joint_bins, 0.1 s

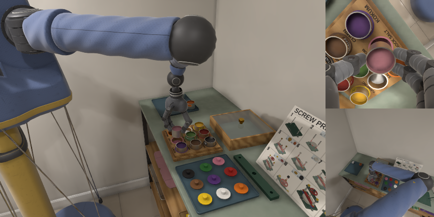R joints 92 68 -116 123 -69 -12 32, 548 -422 104, 0 0 -100, -35 94 0, 44, tips 0 -34 176, 15 33 178, -15 33 178. Torso joints 875. Camera -99 -1162 749, 53 70 -47, 77 -63 -6

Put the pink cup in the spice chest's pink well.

125 128 128 127 131 127 126 50 128 128 128 128 128 128 128 128 128 128
